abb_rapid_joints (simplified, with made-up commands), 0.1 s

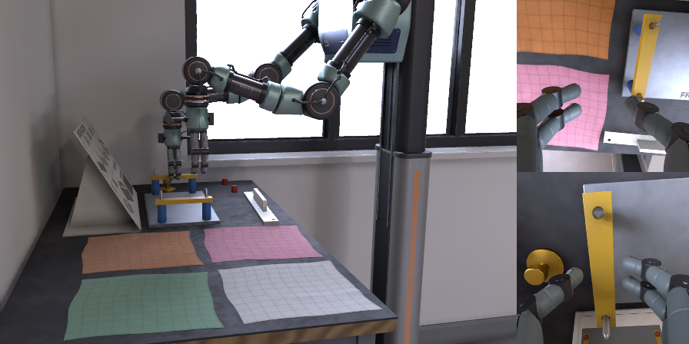R joints 40 -8 42 -6 -83 -86, 608 -153 79, -1 0 -100, -3 100 0, 40, tips 0 -30 145, 12 28 146, -12 28 146. L joints 29 0 80 0 -108 93, 566 238 177, 1 0 -100, 5 -100 0, 45, tips 0 32 145, 12 -31 147, -12 -30 146. Torso joints 856. Base. Camera 685 1587 426, -20 -96 -19, -98 20 1
T_ROB_R: MoveAbsJ [40.3,-8.4,42.4,-6.3,-83.1,-85.6], v10, fine, tool0;
T_ROB_R: g_MoveTo 40.5;
T_ROB_R: Set_thumb [0.0,-29.7,145.3];
T_ROB_R: Set_index [11.5,27.8,146.2];
T_ROB_R: Set_middle [-11.5,28.1,146.1];
T_ROB_L: MoveAbsJ [29.1,0.0,79.7,0.0,-108.2,92.8], v10, fine, tool0;
T_ROB_L: g_MoveTo 44.9;
T_ROB_L: Set_thumb [0.0,31.7,145.4];
T_ROB_L: Set_index [11.5,-30.5,146.6];
T_ROB_L: Set_middle [-11.5,-30.1,146.4];
Set_torso [856.1];
Set_base [0.0,0.0,0.0];

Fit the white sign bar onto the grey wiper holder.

T_ROB_R: MoveAbsJ [39.9,-8.4,43.5,-6.3,-83.9,-85.7], v50, fine, tool0;
T_ROB_R: g_MoveTo 40.8;
T_ROB_R: Set_thumb [0.0,-28.7,145.3];
T_ROB_R: Set_index [11.5,28.6,146.1];
T_ROB_R: Set_middle [-11.5,28.1,147.0];
T_ROB_L: Set_thumb [0.0,32.1,144.9];
T_ROB_L: Set_index [11.5,-30.8,146.5];
T_ROB_L: Set_middle [-11.5,-30.1,146.3];
Set_base [0.0,0.1,0.0];
